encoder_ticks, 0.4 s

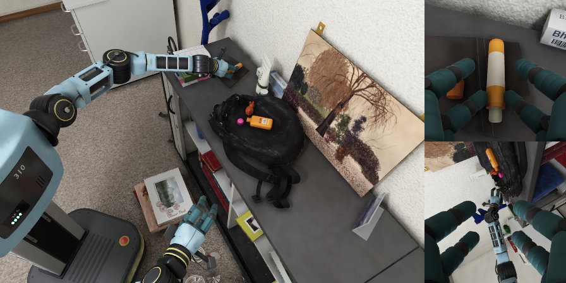R joints 58 12 -47 76 98 -55 155, 556 127 193, 9 96 -28, -43 -22 -88, 35, tips 18 -26 131, 19 25 131, -19 26 131, -19 -25 131. L joints 24 81 -34 55 -138 37 -29, 438 840 51, 36 73 -58, 89 -45 0, 38, tips 19 27 131, 19 -28 131, -19 -14 129, -19 16 130. Torso joints 550. Camera 671 -150 922, -18 55 -82, 95 30 0
2703,2181,1515,2914,3166,1424,3813,35,18,-26,131,19,25,131,-19,26,131,-19,-25,131,2316,2970,1662,2676,478,2472,1719,38,19,27,131,19,-28,131,-19,-14,129,-19,16,130,550

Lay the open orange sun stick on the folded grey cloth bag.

2703,2181,1515,2915,3166,1424,3813,35,18,-26,131,19,25,131,-19,26,131,-19,-25,130,2315,2951,1659,2658,459,2459,1729,38,19,27,131,19,-27,131,-19,6,119,-19,-5,120,550
